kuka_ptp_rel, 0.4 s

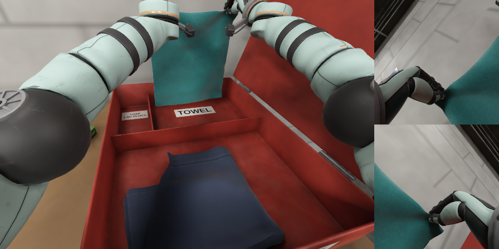R joints 123 38 -89 20 32 2 71, 906 -202 1169, 90 14 -41, 40 9 91, 0, tips 13 33 105, 19 45 106, 4 43 106. L joints 128 12 -71 14 11 -44 93, 866 23 1170, 90 15 -40, -40 -3 -91, 0, tips 12 -31 105, 18 -40 105, 3 -41 106. Torso joints 93. Base. Head -6 17. Camera 275 -10 1196, 79 -10 -61, -9 -99 4

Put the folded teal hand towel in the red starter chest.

R: PTP_REL {A1 -8.84, A2 7.66, A3 23.75, A4 19.51, A5 -0.82, A6 -14.02, A7 -12.18}
L: PTP_REL {A1 -1.21, A2 11.06, A3 -11.84, A4 24.41, A5 14.36, A6 -15.54, A7 8.72}
